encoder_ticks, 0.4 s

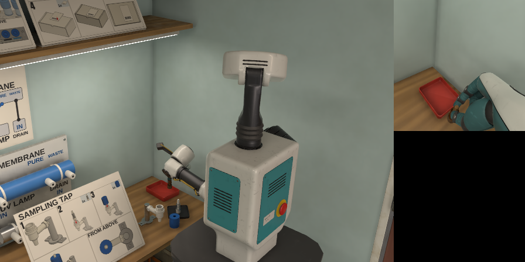R joints 26 10 70 -20 -61 77, 608 -388 929, 39 12 -91, 39 -92 4, 0, tips 15 37 124, 17 56 126, 6 44 65, -10 41 57, -22 40 52. Torso joints 446. Base. Camera -558 873 1902, 58 -71 -40, -77 -64 3
2349,2167,2849,1825,1351,2923,0,15,37,124,17,56,126,6,44,65,-10,41,57,-22,40,52,446,0,0,2048

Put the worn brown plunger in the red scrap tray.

2381,2175,2775,1802,1380,2966,1,18,51,119,19,42,120,6,45,63,-11,44,55,-22,42,50,446,0,0,2048
